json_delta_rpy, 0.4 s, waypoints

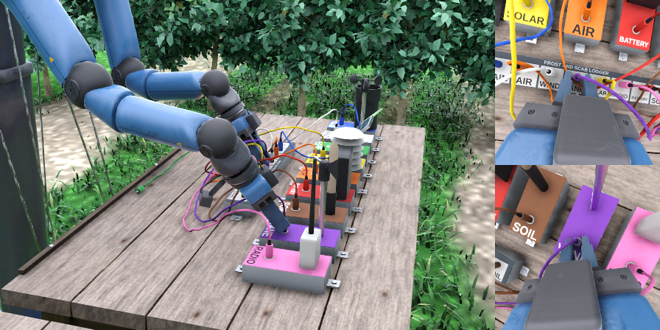R 716 -281 58, 47 32 -82, 57 -82 0, 19. L 586 68 60, 58 0 -82, 1 -100 0, 24. Base. Camera 971 -1377 582, -27 90 -34, 96 29 1

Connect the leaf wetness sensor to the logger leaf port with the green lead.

{"right": {"position": {"x": -1.8, "y": -0.4, "z": 1.8}, "rotation": {"roll": 0.1, "pitch": -0.3, "yaw": 0.0}, "grip": 0.26}, "left": {"position": {"x": -1.2, "y": 0.7, "z": 1.8}, "rotation": {"roll": 0.1, "pitch": -0.1, "yaw": -0.1}}, "base": {"forward": 0.3, "left": 0.0, "turn_left": 0.0}}
